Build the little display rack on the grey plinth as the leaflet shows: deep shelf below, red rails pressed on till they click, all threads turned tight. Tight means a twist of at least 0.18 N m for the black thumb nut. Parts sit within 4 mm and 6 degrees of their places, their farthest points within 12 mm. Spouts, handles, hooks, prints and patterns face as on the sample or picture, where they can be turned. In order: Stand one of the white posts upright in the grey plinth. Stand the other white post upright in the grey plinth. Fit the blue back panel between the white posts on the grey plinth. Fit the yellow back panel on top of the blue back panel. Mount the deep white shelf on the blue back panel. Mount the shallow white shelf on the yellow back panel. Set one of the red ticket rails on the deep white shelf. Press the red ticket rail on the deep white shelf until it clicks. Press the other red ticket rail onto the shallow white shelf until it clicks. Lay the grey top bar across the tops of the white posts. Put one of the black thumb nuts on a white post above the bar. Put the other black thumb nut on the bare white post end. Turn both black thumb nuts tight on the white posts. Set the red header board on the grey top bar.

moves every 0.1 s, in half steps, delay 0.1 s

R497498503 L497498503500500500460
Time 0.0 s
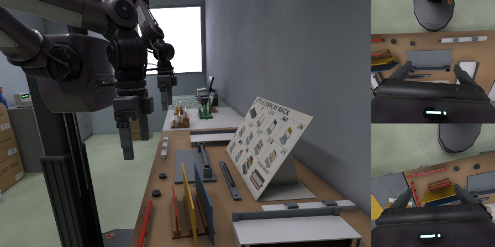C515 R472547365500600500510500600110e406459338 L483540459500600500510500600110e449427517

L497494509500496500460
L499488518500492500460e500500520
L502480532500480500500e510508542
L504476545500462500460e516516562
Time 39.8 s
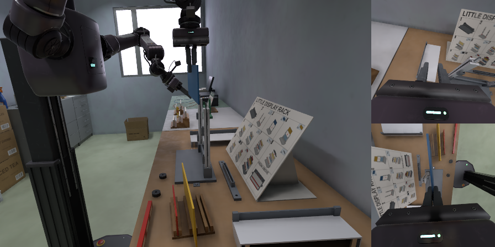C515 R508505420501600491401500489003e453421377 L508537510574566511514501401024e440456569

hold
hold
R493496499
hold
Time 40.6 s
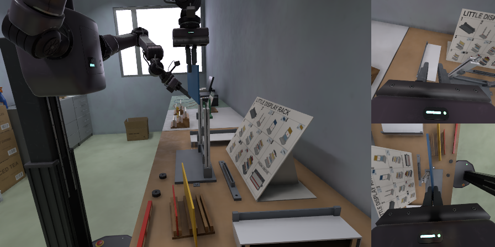C515 R509505421501600491401500488003e453421377 L509538511574566512515501401024e439456569

R500492511
R502482521
R508470541e499484557 L496496496
R514462560e498482581
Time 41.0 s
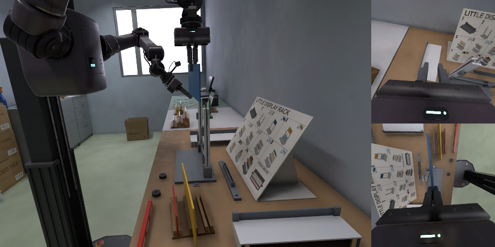C515 R510504424501600491401500488003e453421380 L509538512574567512515501401024e439456569

R522464582501504499500e508498596
R525476593501508499500e514514604
R525496590500510500500
R520514574500510500500
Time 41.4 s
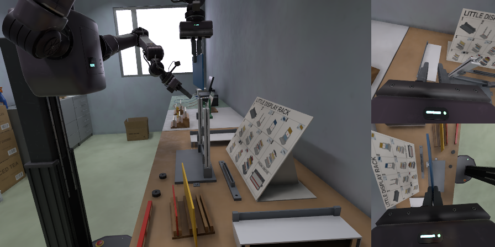C515 R515497441501600491400500492003e454419399 L509538511574567512515501401024e439456569

R515532545501508499500
R509542520
R501538501501502499500
R497528494
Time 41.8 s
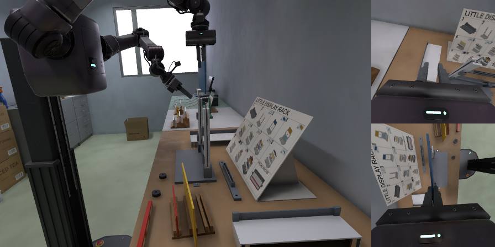C515 R519503454500600491400500497003e458426411 L509538512574567511515501401024e439456569

R496514496
hold
hold
hold
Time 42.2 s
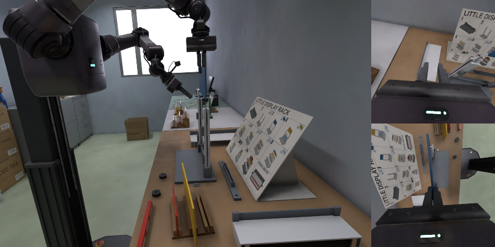C515 R519507454501600491400501498003e460428410 L509538511574567512515501401024e439456569

hold
R497500492
hold
R496498496
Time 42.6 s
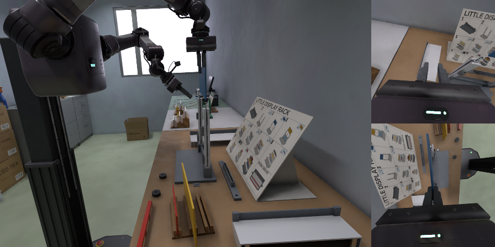C515 R519507454501600491400501498003e460428409 L509538511574567512515501401024e439456569

hold
hold
hold
R496502496501500501500
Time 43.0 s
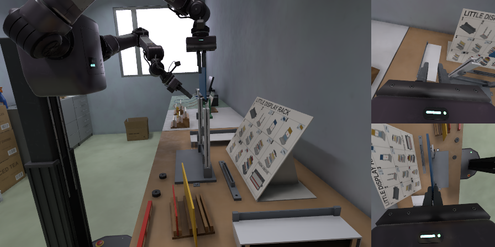C515 R519507453501600491400500498003e460428409 L509538511574567512515501401024e439456569

R496506493
R496510493503500500500
R496510496
R497510497
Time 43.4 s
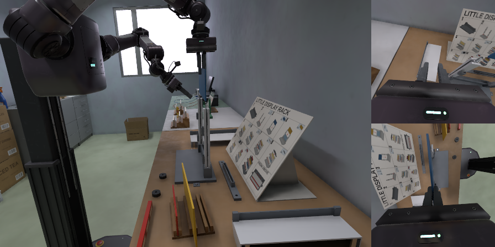C515 R519509453500600492400500498003e461428408 L509538511574567512515501401024e439456569

R496510499
R496508499
R496508499501500501500
R497510497
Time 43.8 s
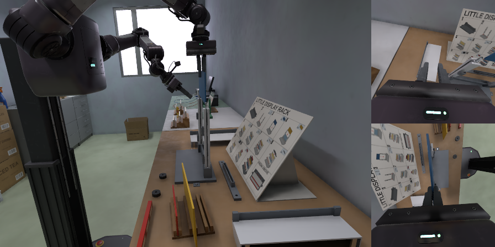C515 R519511453500600492400500498003e462429407 L509538511574567512515501401024e439456569

R498510496
R497510494
R494508494
R496508496499500499500
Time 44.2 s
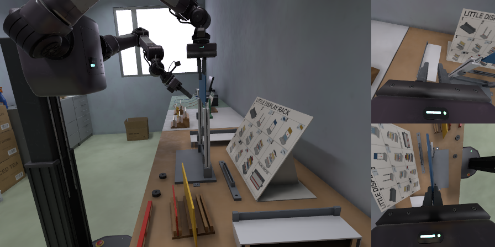C515 R519514453499600493400499498003e463430406 L509538511574567512515501401024e439456569

R497508497496500499500
R497510497
R497508500497502500500
R497506500497502500500
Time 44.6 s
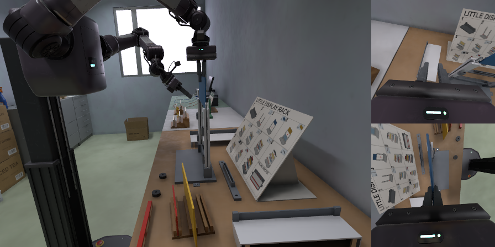C515 R519516453500600491400500498003e463431407 L509538511574567512515501401024e439456569

hold
R496500496
hold
hold
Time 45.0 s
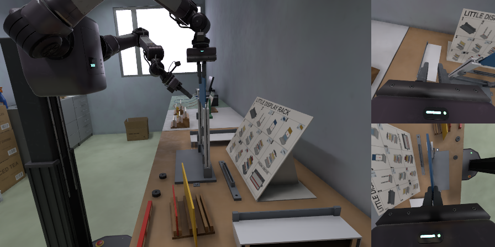C515 R519517453500599489400500498003e463432409 L509538511574567512515501401024e439456569

R497506497
R497516497500498500500
R497534497
R498552496499500499500
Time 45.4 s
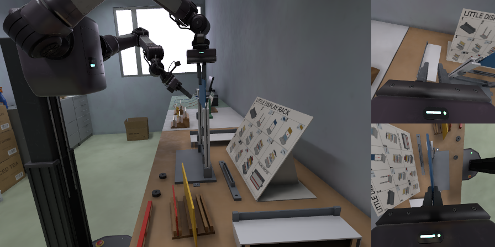C515 R519519453500599489400500498003e464433408 L509538511574567512515501401024e439456569

R498570496e520534508
R499580499e521540509
R496586499
R496586499e530564503
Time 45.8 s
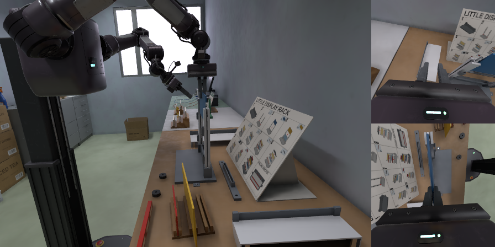C515 R519534453500599488400500498003e468440408 L509538511574567512515501401024e439456569

R497586497
R497586497
R497584497e520570508
R499578499e517574508
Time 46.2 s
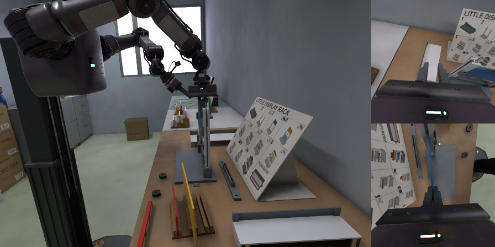C515 R519554453500599489400500498003e474452409 L509538511574567512515501401024e439456569

R497562497e512566508
R497544497e506544506
R498524496
R498510496
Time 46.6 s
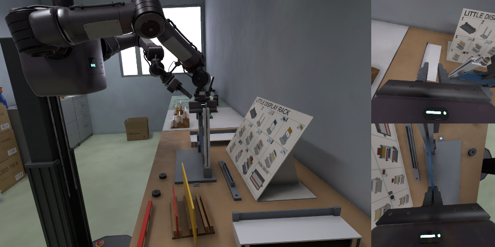C515 R519569453500599489400500498003e476465409 L509538511574567512515501401024e439456569

hold
hold
R497500497
hold
R497502497497500500515
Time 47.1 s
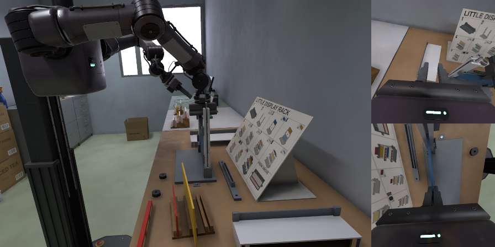C515 R519570453500599489400500498003e477466409 L509538511574567512515501401024e439456569

hold
hold
hold
R497500497
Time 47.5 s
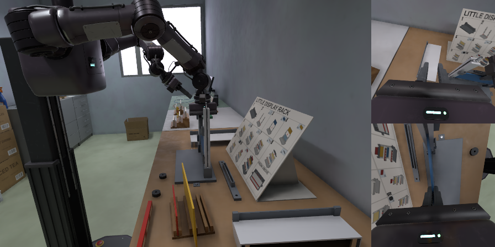C515 R519570453500599489400500498004e476466409 L509538511574567512515501401024e439456569

R497496497500500500500
hold
R496488496
R496478496
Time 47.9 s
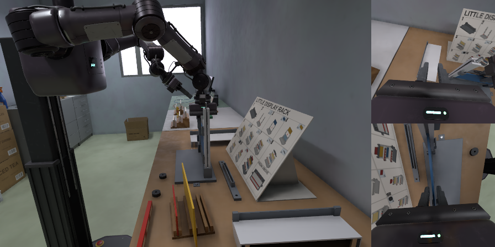C515 R519570453500599489400500498018e476466409 L509538511574567512515501401024e439456569

R496458496
R491440492
R477428475
R461424454500500500504
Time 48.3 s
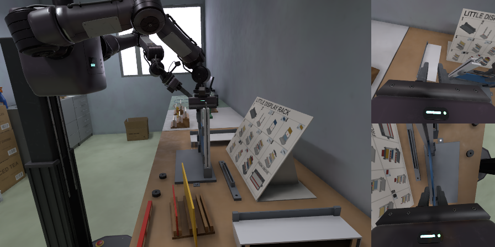C515 R519563453500599489400500498018e476461406 L509538511574567512515501401024e439456569

R449434432e488444420
R441448414e482452406
R442464401e476466397
R449480394e471478397
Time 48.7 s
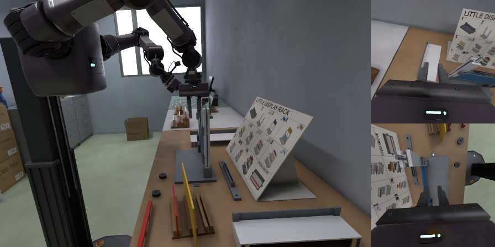C515 R508547439501599489400500498022e473449387 L509538511574567511515501401024e439456569

R460492388499498501500
R472500385499496501500
R483510382500496500500
R493518383500494500500e456508419
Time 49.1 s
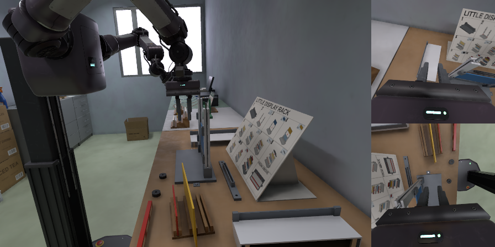C515 R500545415501599489400500496022e465445364 L509538511574567511515501401024e439456569

R501524385500494500500e459510436
R507532388500494500500
R510542394500494500500e467544441
R509552401500494500500e473554450
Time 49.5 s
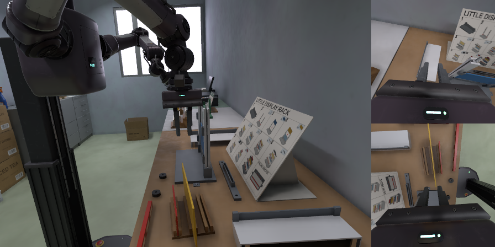C515 R500549392501599489400500492022e455448347 L509538511574567512515501401024e439456569

R505564425500494500500e485554466
R500568450e497556480
R499554477e503546491
R498536496e506536497
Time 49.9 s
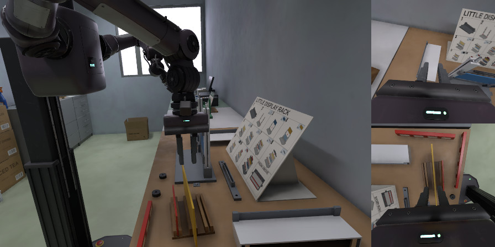C515 R502564372501599490401500488022e450461338 L509538511574567512515501401024e439456569

R497516503e506522500
hold
hold
hold
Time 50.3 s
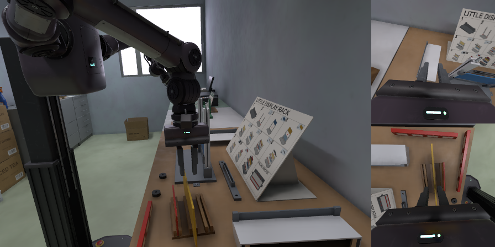C515 R502569371501599490401500488022e450466337 L509538511574567512515501401024e439456569

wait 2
R499498504
hold
R497498503
hold
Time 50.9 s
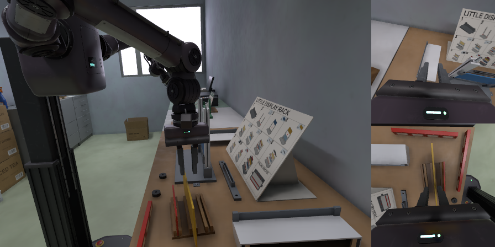C515 R502569372501599490401500488022e451465337 L509538511574567512515501401024e439456569

hold
R497504500
R497512500
R497524500
R497532500e509526505
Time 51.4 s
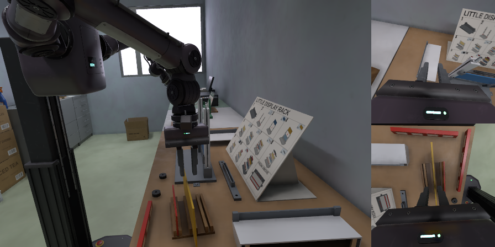C515 R502571372501599490401500488022e451466337 L509538511574567512515501401024e439456569

R497536500e509532503
R497534500
R497526500
R494516500
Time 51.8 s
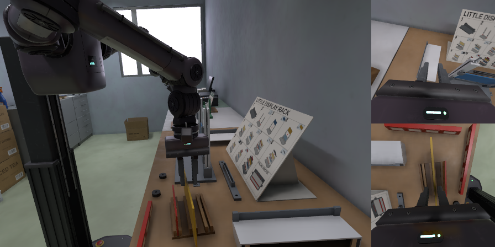C515 R502578372501599490401500488022e452471338 L509537511574567512515501401024e439455569

R499504501
hold
R497498500
R497498500500500500478
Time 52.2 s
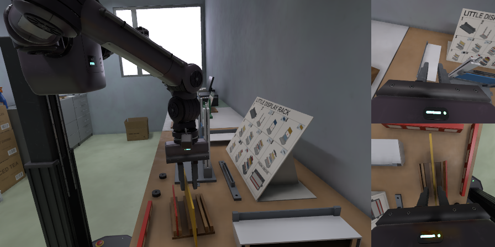C515 R502581372501599490401500488022e453472338 L509538511574567512515501401024e439455569

hold
hold
hold
hold
hold
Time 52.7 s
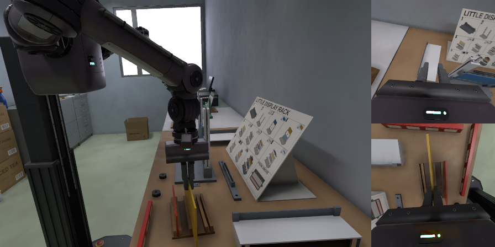C515 R502581372501599490401500488003e453472338 L509538511574567512515501401024e439455569

hold
hold
R497490500 L507504504e497514506
R497478500 L520512511500502503500e493530513
R499458501 L537526522499502510500e489538514
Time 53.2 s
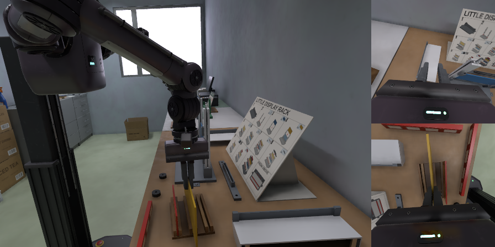C515 R501580371501599490401500488003e452472338 L510538511574567512515501401024e439457569

R499438507 L553540531498504517500e496530507
R499422521 L563554541496506524500
R500412541 L566562546495508528500
R502412562e526450530 L563568547495508528500
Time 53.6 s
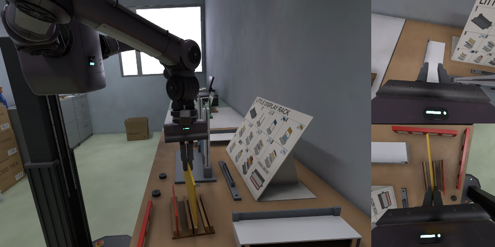C515 R502568374502599490401500488003e450468337 L521547518565576509512501401024e439463571

R502416576e537428549 L556574548497508530500e545528471
R502416582e534422557 L549582547497508530500
R502416582e530428561 L541588541497506530500
R503414581e524426567 L529584528499506524500
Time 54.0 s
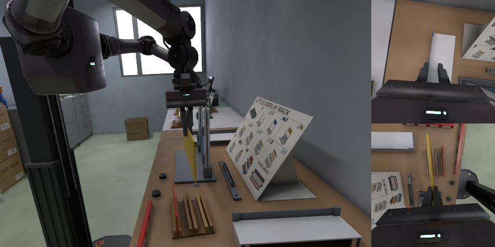C515 R503546392501599489401500488003e456454345 L536567529543590502505500400024e448468565

R505414576e516422573 L515576517500504517500
R508414576e509428575 L503556508500502508500
R508414576e505436579 L499532501
R509416578500502500500e498436586 L497512500500500500500
